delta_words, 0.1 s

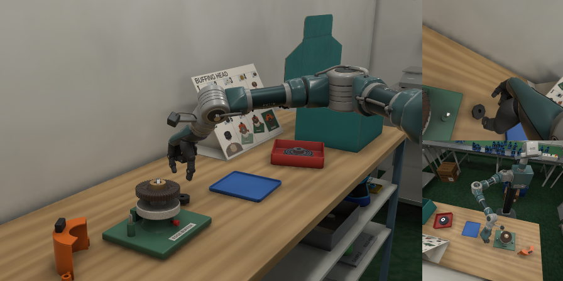R -71 447 1170, -1 100 -2, -63 1 78, 32, tips 15 15 124, 15 79 125, 7 44 74, -10 40 66, -21 39 59. Base. Camera 538, 0 29 96, 100 -1 0

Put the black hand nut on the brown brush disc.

R down 29 away 1 tipaway 0 open 1t500501500i501500500m500500499r500500500l500500499 B500500500
